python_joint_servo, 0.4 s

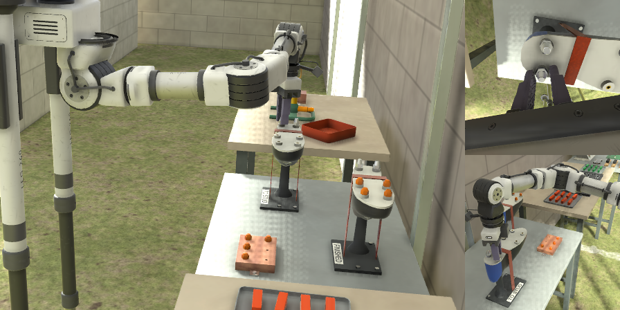R joints 11 94 -81 94 95 -98 -120, 675 314 912, -1 1 -100, 39 -92 -1, 22. Torso joints 564. Base. Camera 694 -1419 1390, -8 94 -32, 99 10 5
arm.servo_j([0.197, 1.642, -1.409, 1.634, 1.659, -1.719, -2.090])
arm.gripper.move(0.022)
torso.move(0.564)
base.move(0.000, 0.000, 0.000)

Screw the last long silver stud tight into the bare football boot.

arm.servo_j([0.197, 1.646, -1.409, 1.634, 1.663, -1.719, -2.438])
arm.gripper.move(0.000)
torso.move(0.563)
